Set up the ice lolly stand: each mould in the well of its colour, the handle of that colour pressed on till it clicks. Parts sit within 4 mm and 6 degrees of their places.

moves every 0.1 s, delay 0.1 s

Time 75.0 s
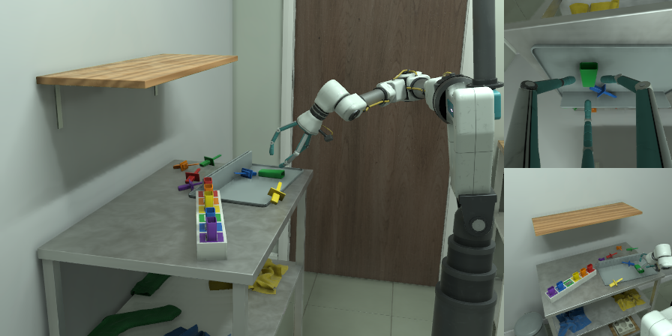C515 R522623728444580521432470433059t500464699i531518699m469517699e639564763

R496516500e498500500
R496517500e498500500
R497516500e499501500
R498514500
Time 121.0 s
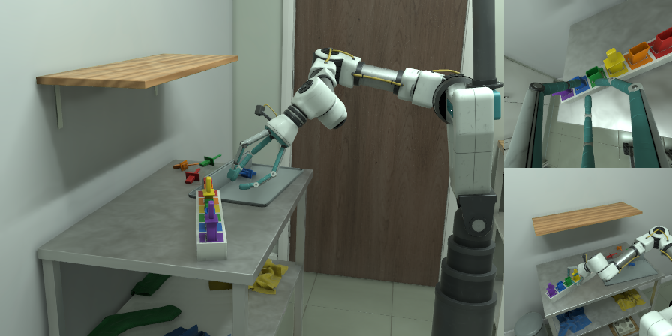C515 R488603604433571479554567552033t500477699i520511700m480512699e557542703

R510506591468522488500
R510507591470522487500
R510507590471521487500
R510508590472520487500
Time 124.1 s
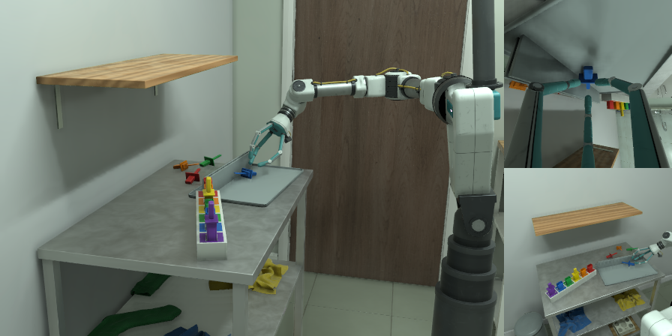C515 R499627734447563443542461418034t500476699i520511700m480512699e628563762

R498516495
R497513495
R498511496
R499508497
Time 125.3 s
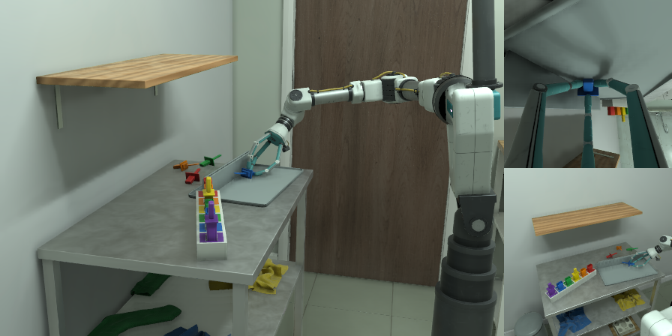C515 R498635732447563443542461418026t500482700i516509701m481511701e625565761

Rt500504497i489490494m508495496
Rt500501498i490491496m507496498
R502494500t500505499i494493498
R503489501t500507499i496493499e500495500
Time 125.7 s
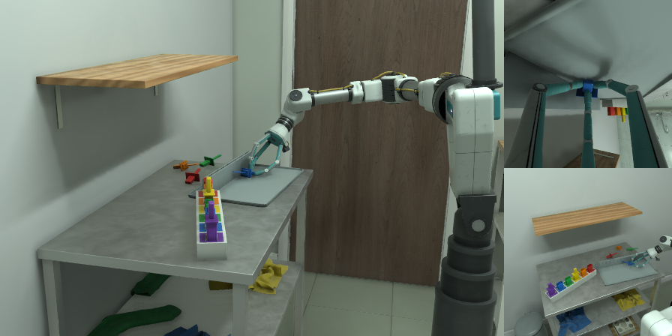C515 R498635732447563443542461418017t500482699i513510699m491505697e625565761

R504482502
R505477503t500506498
R506476503i494491497
R506477503
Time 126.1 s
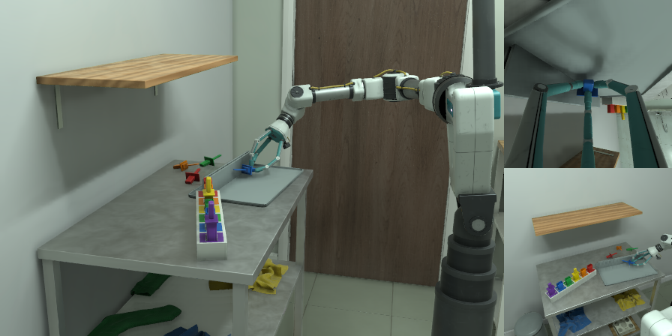C515 R498632733447563443542461418017t500483699i514510700m491505697e626564761

R504483502
hold
hold
R501497499
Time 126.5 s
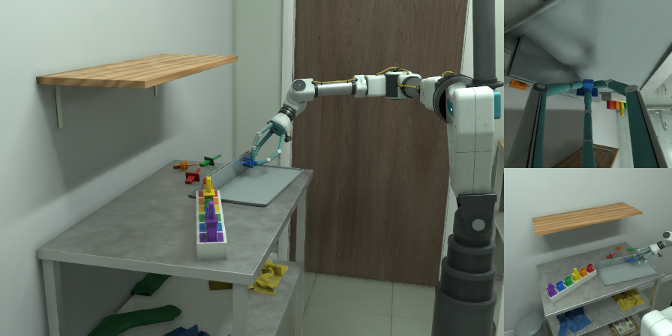C515 R500626734447563443542461418017t500483699i514510700m491505697e628562762

hold
hold
R501491491501499500500i495491497
R500484483503498501500
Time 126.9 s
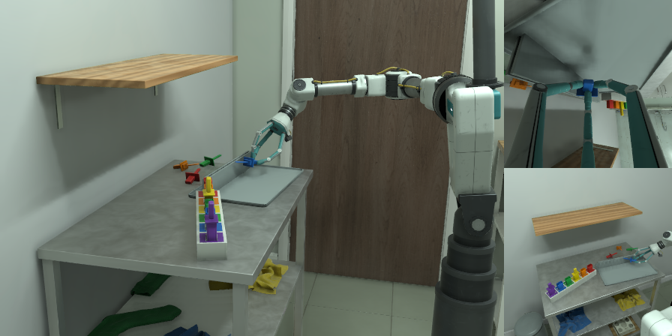C515 R500625734447563443542461418017t500483699i514510700m491505697e628562762

R499477467509493505500
R498474453516488509500
R497473437524481514500e497490500
R496472425530477517500
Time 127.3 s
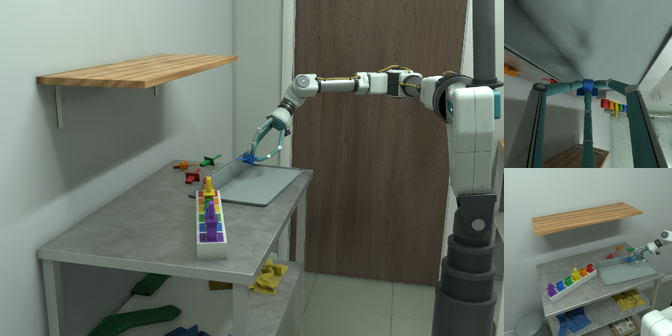C515 R500619724449566446551472418017t500483699i514509700m491505697e629561762

R495471417533475519500
R494472413533474519500
R494473411532474519500e465490491
R493475411530475518500t500507499i494491497m501499500e457489487
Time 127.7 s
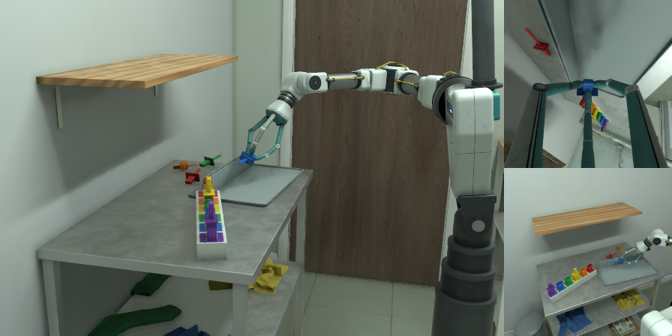C515 R498612701448574456573511432017t500483699i514509700m491505697e624558761

R491476411529476517500t500506498i495491497m500500501e450487483
R491477411528477517500i494491497m501500500
R490478411528477516500m499500500
R489479411528477515500t500506499
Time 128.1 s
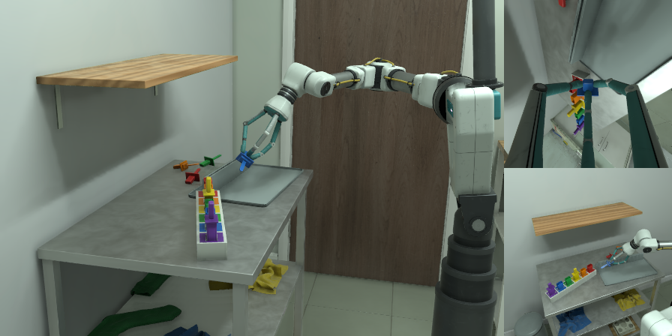C515 R495605674445576466582542461017t500483699i515509700m491505697e609554756

R488478411528477515500i494492497e432478456
R488480411528477515500
R487481411529477515500
R487483411530477514500i493491497m501500499
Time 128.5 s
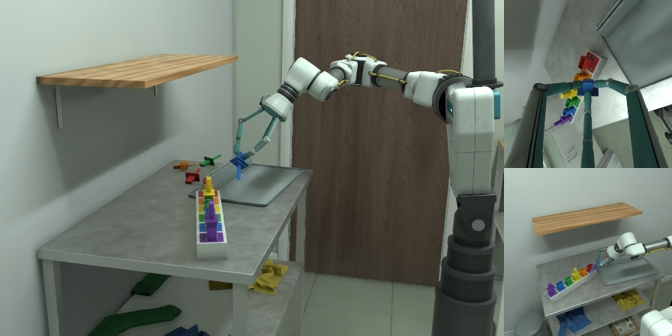C515 R490599647440576475579561498018t500483699i515509700m490505697e587547743

R486484411531476514500i494492498m501500500
R485485412532475514500e448467420
R484486412534474515500e456465415
R483488414535473514500i493491497
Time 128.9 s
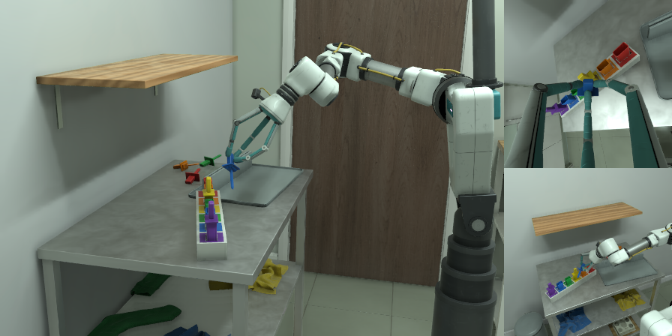C515 R485595621434574484565566538017t500483699i515509700m491505697e568538721

R484491420536472514500t500507498i491490496m502499499
R485494428535473513500t500508497i489488495m504498498
R487497439532476511500t500509497i488487494m505497498
R489500450528479510500t500511497i487486494m505497498
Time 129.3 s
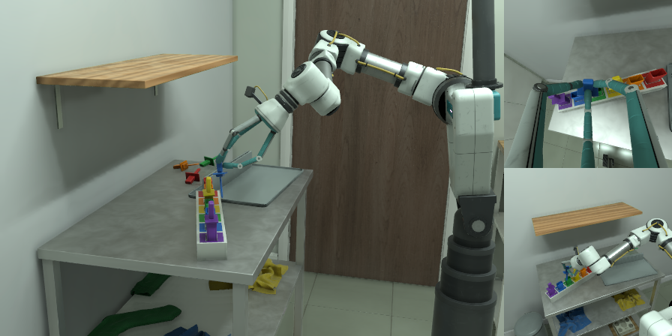C515 R479592597428568491539551577015t500483699i515509700m494503696e558528693

R491503461521484507500t500509497i489487495m501499499
R494506471514489505500t500506498i494491497m495503502
R496505482508494503500t500507498i493489497m496503502
R498503490t500506498i494491497m497502501
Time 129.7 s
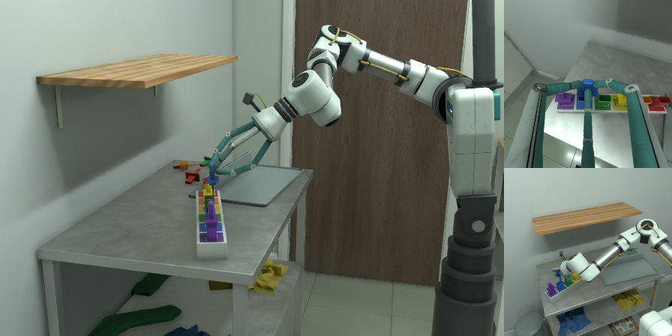C515 R476593585424565494521534592015t500483699i514509700m493504696e556524677

Rt500506499i495492498m498501501
hold
hold
Ri494492497
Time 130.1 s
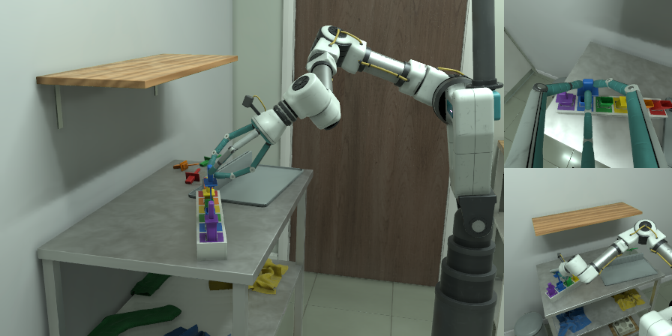C515 R475593584423564494520532593017t500483699i515509700m491505698e555525674

hold
hold
hold
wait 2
R501506499499501500500
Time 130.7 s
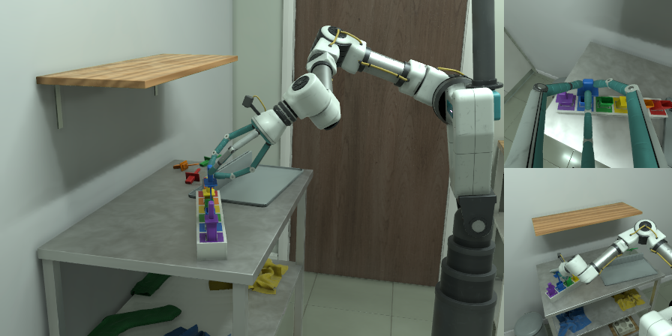C515 R475593584423564494520532593017t500483699i515509700m491505698e555525674

R500513499497501501500
R500520500496502501500
R500524500496501501500
R501524499497501501500
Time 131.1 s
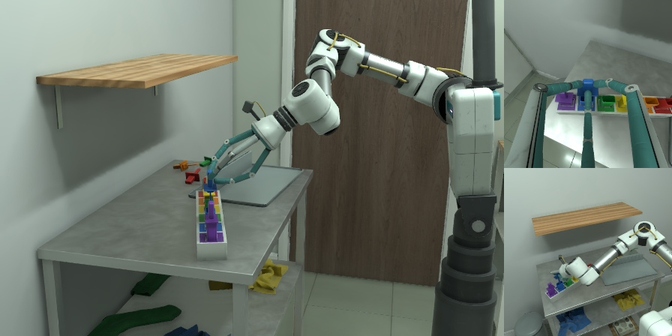C515 R475598584423563493521535591017t500483699i515509700m491505698e554527674

R501525499
R501523499
R501521499
R501517499
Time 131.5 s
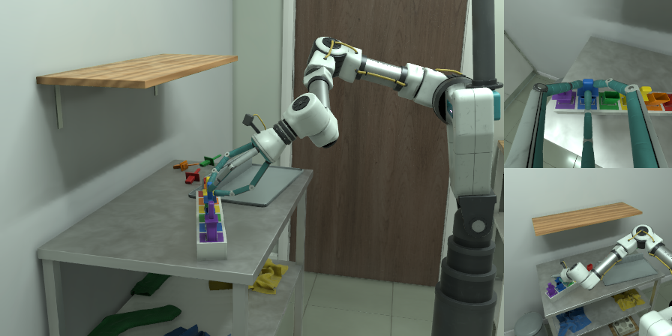C515 R475605584423563492521537590017t500483699i515509700m491505698e553532675

R501514499
R501511499
R501509499
R501508499
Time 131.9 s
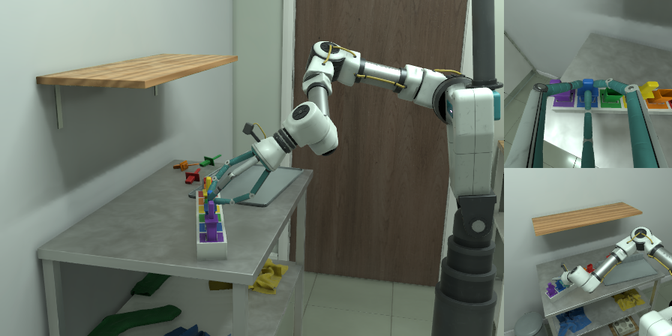C515 R475610584423563492521537590017t500483699i515509700m491505698e552536674

R501509499
R501511499i493491497m501499499
R501513499t499508498i491491497m502499499
R501515499t499509497i487491495m504498498
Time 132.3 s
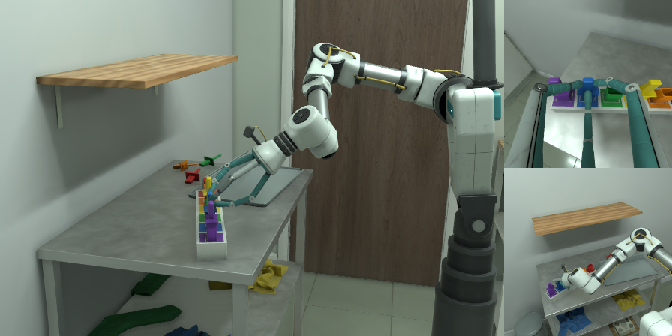C515 R475611584422562492521537590018t500482699i517508700m491505697e551537674

R502515499t500510496i485491494m505497498
R502513499t500511496i484489494
R503513499t500512496i484487494
R502514499i485486494m498501502
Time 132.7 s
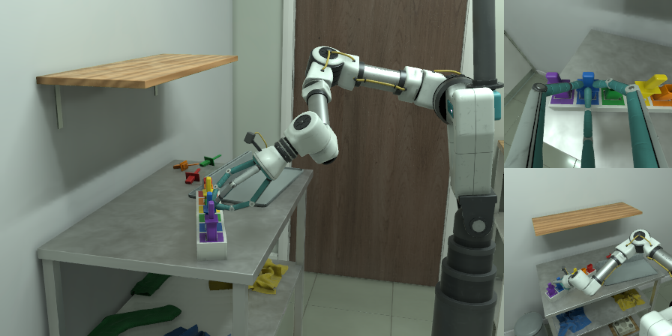C515 R476615584422562492521538590011t500483698i515509699m498501694e551539674

R503516499i486486494m497502502
Rm496503502
R501514499i482491494m499501501
hold
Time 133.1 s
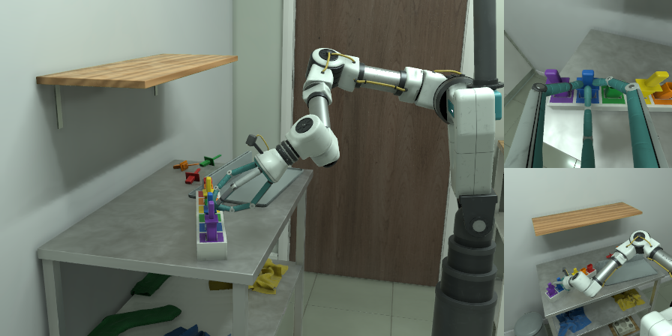C515 R476617584421561492520538590013t500483698i518506699m502499692e551541674

hold
hold
R500504499t500511497i481492494m496502502
R500499499t500507499i486494496m492505504
R500497499t500500501i495500498m484509506
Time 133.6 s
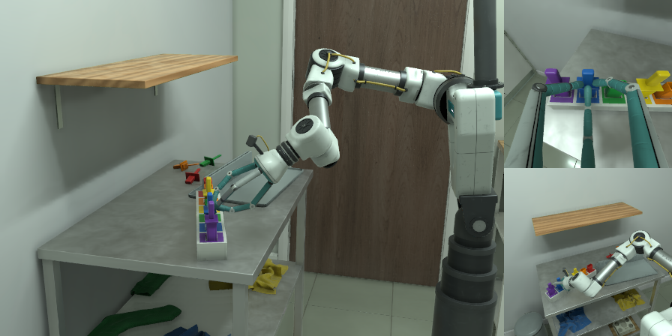C515 R476617584422561492520538590012t500484698i517508699m502499692e550541674

R500497500t500495501i502503500m479512507
R501497500t500494501i503502500m478512507
R501498500t500495501m476513508
R501498499t500498500m475514507
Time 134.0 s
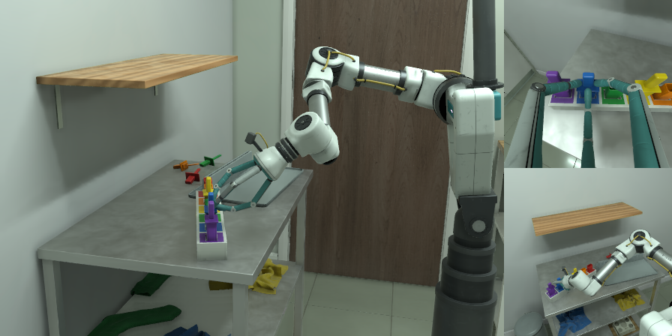C515 R476615584422562492521537590019t500478699i518511699m496503694e551539674

R501497499m474515508
R505492500t500501500m473516508
R511486500m472516507
R518475501m473515506
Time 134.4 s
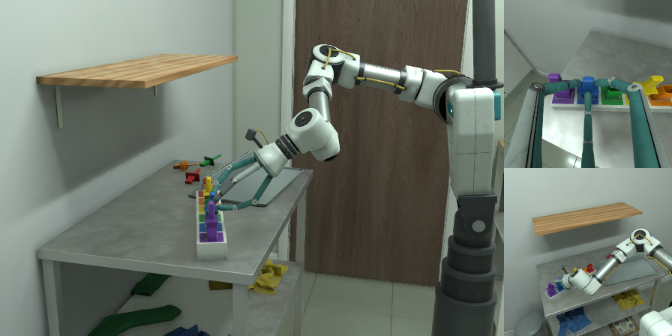C515 R477613584422562492521537590028t500478700i519511699m485509698e551538674

R522465501m496502501
R524459501m513493498
R523460501m516491497
R519466501
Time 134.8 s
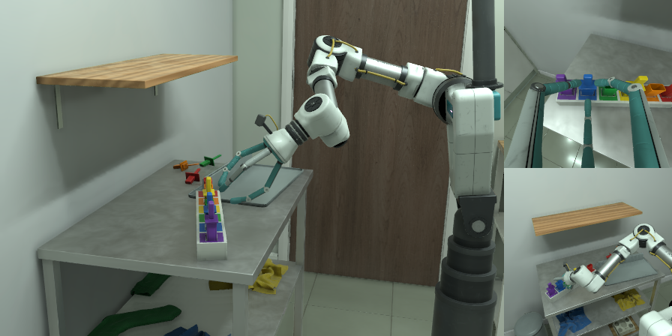C515 R483603585422563492521537590036t500478700i519511699m474515701e553532676

R516473501
R511482499
hold
hold
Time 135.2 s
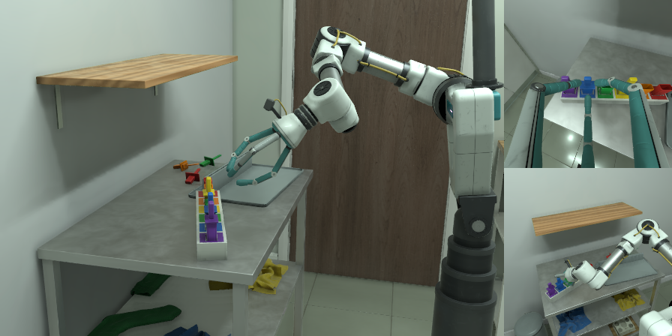C515 R487596585422563492521537590032t500478700i519511699m480511700e555525678

hold
hold
B501500500
B506497500
R501500499 B517491500
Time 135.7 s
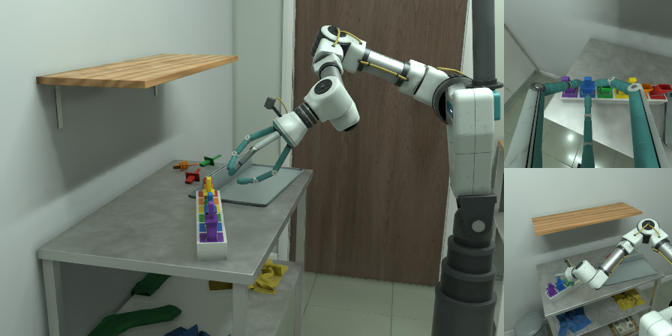C515 R488595585423563492521537590032t500478700i519511699m480511700e556525678

B529484500
B540478500
B548473500
B553471500
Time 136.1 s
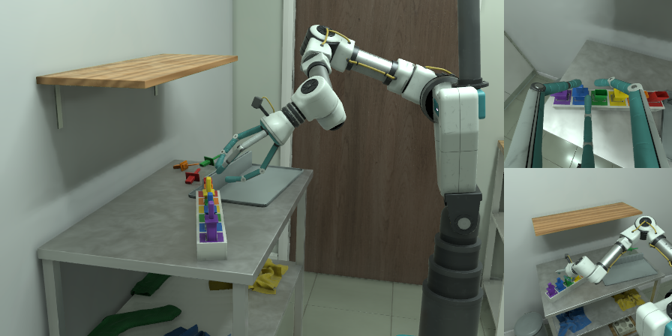C515 R478595592423563493521537591032t500478700i519511699m480511700e546525686

B555470500
B555471500
B551473500
B544477500
